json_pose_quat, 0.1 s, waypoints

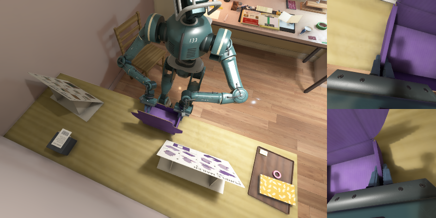R 479 -116 44, 62 3 -79, -1 -100 -5, 10. L 432 124 43, 32 0 -95, 0 -100 0, 9. Base. Camera 854 186 1007, -41 -18 -89, -38 93 -2
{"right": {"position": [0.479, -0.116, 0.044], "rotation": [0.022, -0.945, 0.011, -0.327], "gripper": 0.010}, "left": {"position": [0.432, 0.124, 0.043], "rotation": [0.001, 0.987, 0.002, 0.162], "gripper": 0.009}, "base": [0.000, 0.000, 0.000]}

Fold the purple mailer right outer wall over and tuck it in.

{"right": {"position": [0.480, -0.119, 0.038], "rotation": [0.005, -0.947, 0.012, -0.322], "gripper": 0.000}, "left": {"position": [0.432, 0.126, 0.038], "rotation": [0.002, 0.987, 0.005, 0.159], "gripper": 0.000}}
